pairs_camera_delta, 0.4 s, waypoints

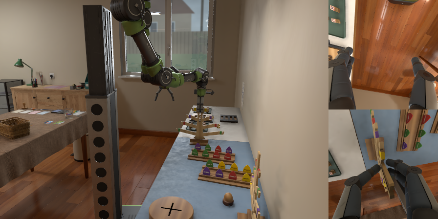R 238 2 1623, -4 100 6, -22 5 -97, 12, tips 0 -15 145, 12 14 147, -12 14 147. L 2 -87 2057, 0 97 24, -100 -1 2, 126, tips 0 75 145, 12 -74 147, -12 -74 147. Base. Camera 1404, 0 -97 -24

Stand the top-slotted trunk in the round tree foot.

R: position x=+0 y=+5 z=+1 rotation rx=+0.1 ry=+0.0 rz=-0.1 grip=-12 thumb thumb_x=+0 thumb_y=+6 thumb_z=+0 index index_x=+0 index_y=-9 index_z=+0 middle middle_x=+0 middle_y=-9 middle_z=+0 | L: position x=+0 y=+0 z=+0 rotation rx=+0.1 ry=+0.0 rz=-0.1
